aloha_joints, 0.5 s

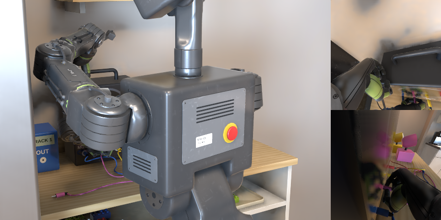R joints 82 -5 -115 46 -120 105 -9, 600 -138 35, 45 -31 -84, -32 -93 18, 0, tips 14 38 105, 18 58 108, 6 45 63, -10 44 56, -22 42 50. L joints 106 -5 -93 51 71 -74 76, 637 -85 275, 8 -16 -98, -97 -22 -5, 7, tips 19 -32 105, 17 -65 108, 7 -43 74, -10 -40 66, -21 -39 59. Torso joints 459. Base. Camera -813 781 627, 73 -63 -25, -65 -76 0
[1.847, -0.091, -1.627, 0.893, 1.233, -1.298, 1.319, 0.08, 0.019, -0.032, 0.105, 0.017, -0.065, 0.108, 0.007, -0.043, 0.074, -0.010, -0.040, 0.066, -0.021, -0.039, 0.059, 1.425, -0.086, -2.006, 0.808, -2.099, 1.837, -0.154, 0.00, 0.014, 0.038, 0.105, 0.018, 0.058, 0.108, 0.006, 0.045, 0.063, -0.010, 0.044, 0.056, -0.022, 0.042, 0.050, 0.459, 0.000, 0.000, 0.000]

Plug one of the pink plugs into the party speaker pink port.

[1.829, -0.096, -1.640, 0.891, 1.223, -1.288, 1.323, 0.21, 0.013, -0.019, 0.110, 0.017, -0.066, 0.108, 0.007, -0.043, 0.074, -0.010, -0.040, 0.066, -0.021, -0.039, 0.060, 1.451, -0.018, -1.998, 0.959, -2.131, 1.828, -0.143, 0.00, 0.022, 0.063, 0.086, 0.025, 0.030, 0.085, 0.006, 0.045, 0.062, -0.011, 0.044, 0.056, -0.021, 0.042, 0.050, 0.458, 0.000, 0.000, 0.000]
